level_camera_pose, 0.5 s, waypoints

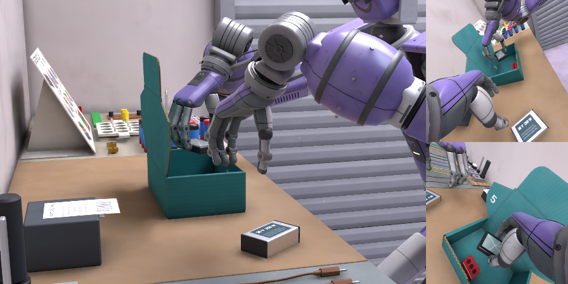R -31 253 1200, 1 100 1, -78 1 -63, 43, tips 14 18 124, 22 76 125, 4 76 125, -13 76 121. L 50 239 974, 0 100 0, 64 0 -77, 60, tips 15 -9 124, 21 -84 125, 4 -84 125, -13 -84 122. Base. Camera 1197, 0 21 98, 100 1 0
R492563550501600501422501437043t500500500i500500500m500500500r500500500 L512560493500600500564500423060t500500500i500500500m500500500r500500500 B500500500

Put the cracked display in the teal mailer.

R491581541500600500403500475028t500514498i499493499m500495499r500498500 L512560494500600500564500423061
